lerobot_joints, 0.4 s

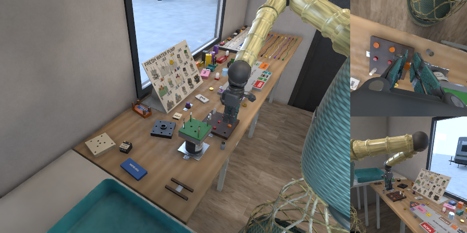R joints 109 45 52 138 -99 -63 -87, 479 -139 118, 0 0 -100, 4 100 0, 17. Torso joints 713. Base. Camera 283 644 744, 41 -66 -63, -85 -53 0
{"j1.pos": 109.4, "j2.pos": 44.6, "j3.pos": 51.6, "j4.pos": 137.6, "j5.pos": -98.9, "j6.pos": -63.4, "j7.pos": -87.5, "grip.pos": 16, "t1.pos": 712.7, "forward.pos": 0.0, "left.pos": 0.0, "turn_left.pos": 0.0}

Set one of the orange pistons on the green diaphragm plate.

{"j1.pos": 115.7, "j2.pos": 40.1, "j3.pos": 59.3, "j4.pos": 133.8, "j5.pos": -84.3, "j6.pos": -67.2, "j7.pos": -90.7, "grip.pos": 9, "t1.pos": 713.1, "forward.pos": 0.0, "left.pos": 0.0, "turn_left.pos": 0.0}
